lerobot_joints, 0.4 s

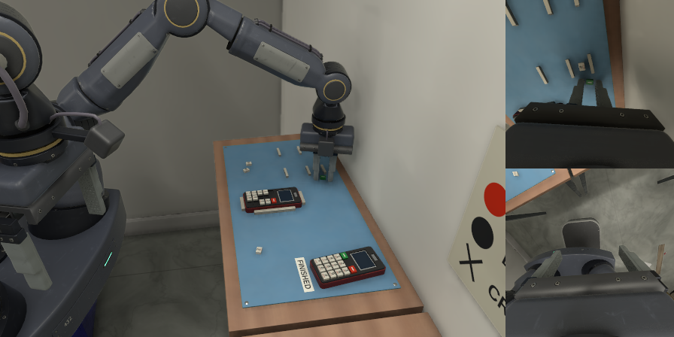R joints -16 -2 21 114 -16 80 41, 285 -120 218, 0 0 -100, 0 -100 0, 110. L joints 4 48 -13 67 -11 62 80, 584 338 15, 0 0 -100, 100 -3 0, 21. Torso joints 523. Base. Camera 559 -406 533, -15 81 -56, 99 17 -3
{"right_j1.pos": -15.5, "right_j2.pos": -1.8, "right_j3.pos": 20.8, "right_j4.pos": 114.0, "right_j5.pos": -15.6, "right_j6.pos": 80.3, "right_j7.pos": 40.6, "right_grip.pos": 100, "left_j1.pos": 4.5, "left_j2.pos": 47.7, "left_j3.pos": -13.3, "left_j4.pos": 66.7, "left_j5.pos": -11.1, "left_j6.pos": 61.9, "left_j7.pos": 80.1, "left_grip.pos": 19, "t1.pos": 523.2, "forward.pos": 0.0, "left.pos": 0.0, "turn_left.pos": 0.0}

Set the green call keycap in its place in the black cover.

{"right_j1.pos": -15.5, "right_j2.pos": -1.8, "right_j3.pos": 20.8, "right_j4.pos": 114.1, "right_j5.pos": -15.7, "right_j6.pos": 80.2, "right_j7.pos": 40.7, "right_grip.pos": 100, "left_j1.pos": 4.5, "left_j2.pos": 47.8, "left_j3.pos": -13.3, "left_j4.pos": 66.6, "left_j5.pos": -11.0, "left_j6.pos": 62.0, "left_j7.pos": 80.1, "left_grip.pos": 8, "t1.pos": 523.2, "forward.pos": -0.1, "left.pos": 0.0, "turn_left.pos": 0.0}
